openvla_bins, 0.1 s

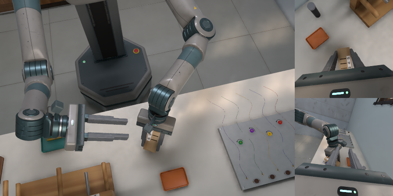R -72 95 732, 94 9 33, 11 83 -54, 40. L 14 184 940, -12 71 69, -95 -28 12, 49. Camera 974, -1 -43 -90

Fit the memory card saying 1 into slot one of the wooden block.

128 128 128 128 128 128 79 128 129 131 128 128 128 78
